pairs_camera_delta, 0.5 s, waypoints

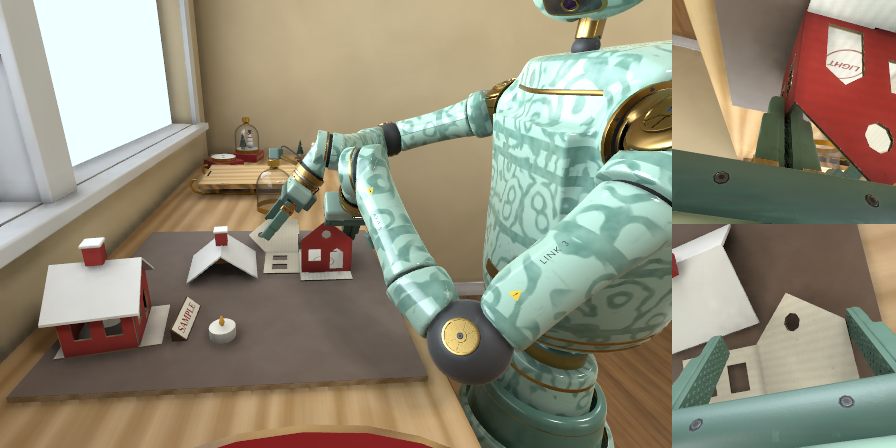R -147 1 833, -63 75 20, -11 -34 93, 101. L 26 20 767, -9 49 86, -99 2 -12, 3. Base. Camera 382, 3 -93 -38

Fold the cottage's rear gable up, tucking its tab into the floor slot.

R: position x=+6 y=-20 z=-45 rotation rx=+1.2 ry=-0.4 rz=+0.0 grip=-1 | L: position x=+0 y=+3 z=+2 rotation rx=+0.0 ry=+0.3 rz=+0.2 grip=+2 | base forward=+0 left=+0 turn_left=+0.0
